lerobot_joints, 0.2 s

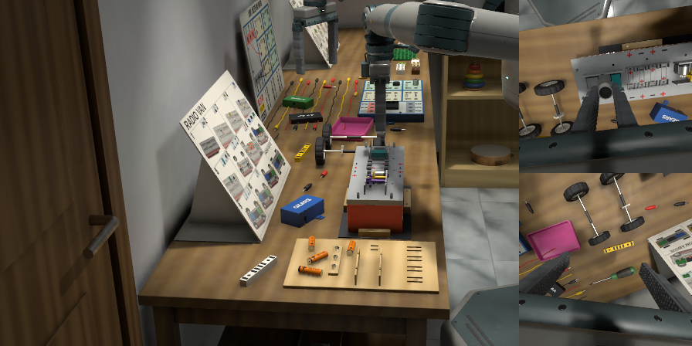R joints 116 52 -102 104 107 -95 105, 573 -322 258, 0 0 -100, 82 58 0, 128. L joints 105 17 -97 112 102 -83 73, 495 -4 170, 0 1 -100, 34 94 1, 24. Torso joints 607. Base. Camera 1076 1739 760, -14 -92 -36, -98 18 -6
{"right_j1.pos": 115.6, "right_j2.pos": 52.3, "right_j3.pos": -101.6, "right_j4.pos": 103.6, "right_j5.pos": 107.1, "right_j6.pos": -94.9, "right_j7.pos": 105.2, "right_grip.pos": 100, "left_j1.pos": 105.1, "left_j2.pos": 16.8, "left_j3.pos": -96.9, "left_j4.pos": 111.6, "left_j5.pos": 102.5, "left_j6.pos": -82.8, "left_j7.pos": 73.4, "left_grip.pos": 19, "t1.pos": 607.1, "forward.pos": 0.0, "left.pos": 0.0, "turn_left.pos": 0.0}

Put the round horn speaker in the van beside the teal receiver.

{"right_j1.pos": 115.6, "right_j2.pos": 52.3, "right_j3.pos": -101.6, "right_j4.pos": 103.6, "right_j5.pos": 107.1, "right_j6.pos": -94.9, "right_j7.pos": 105.3, "right_grip.pos": 100, "left_j1.pos": 102.6, "left_j2.pos": 12.8, "left_j3.pos": -99.1, "left_j4.pos": 110.8, "left_j5.pos": 99.2, "left_j6.pos": -79.7, "left_j7.pos": 75.9, "left_grip.pos": 0, "t1.pos": 607.3, "forward.pos": -0.1, "left.pos": 0.0, "turn_left.pos": 0.0}
